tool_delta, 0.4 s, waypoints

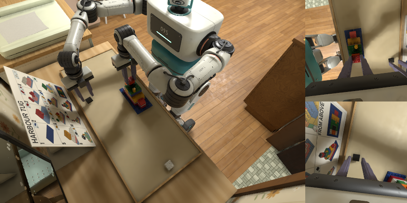R -324 763 515, 0 100 0, 75 0 66, 42. L -95 679 564, 0 100 0, -82 0 -58, 31. Base. Camera 816, 2 84 54, 100 -2 0

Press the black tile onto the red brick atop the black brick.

R500500514500501501500 L501498504500500500471 B500500500
